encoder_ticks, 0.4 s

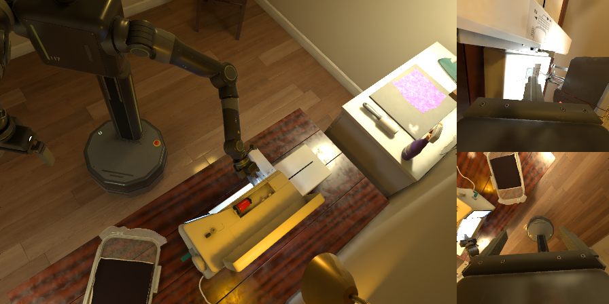R joints 120 -8 6 -152 116 -146, 597 96 638, 0 0 -100, 0 -100 0, 110. L joints -18 59 77 7 -34 -14, 363 760 142, 47 63 -62, 38 49 79, 0. Torso joints 821. Camera 873 527 1371, -47 7 -88, -13 98 14
3415,1953,2116,314,3367,391,110,1838,2721,2930,2130,1662,1889,0,821

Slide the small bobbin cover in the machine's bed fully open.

3409,1953,2128,313,3373,394,110,1874,2704,2880,2143,1683,1846,0,821
